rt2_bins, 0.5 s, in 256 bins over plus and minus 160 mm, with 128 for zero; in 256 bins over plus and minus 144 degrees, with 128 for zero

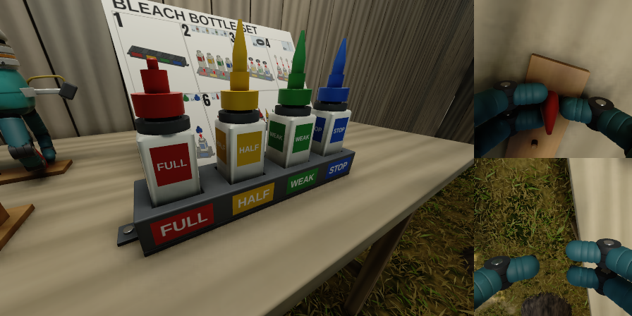R 359 -319 174, 1 1 -100, 94 34 1, 20, tips 0 -19 129, 12 18 131, -12 18 131. L 446 333 13, 0 -1 -100, -73 -68 1, 9, tips 0 14 130, 12 -12 131, -12 -12 131. Base. Head 0 25. Camera 188 0 145, 91 0 -42, 0 -100 0

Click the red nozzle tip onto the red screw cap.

0 128 128 128 128 128 128 214 128 128 128 128 128 128 128 128 128 128 128 128 128 128 128 255 128 125 125 128 131 126 128 131 126 128 128 128 128 128
